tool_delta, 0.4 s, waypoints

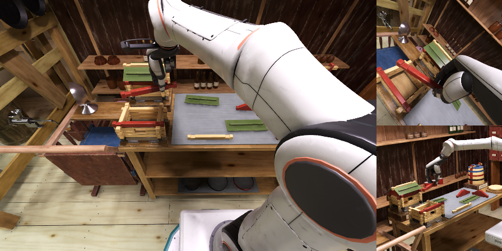R -111 358 546, 0 100 0, -36 0 93, 13, tips 22 49 176, 34 83 178, 10 83 178, -14 61 80, -31 59 73. Base. Camera 634, 0 74 67, 100 0 0

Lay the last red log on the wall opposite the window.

R533537534500500532488t501518494i498491497m499490496r500500500l501500500 B500500500
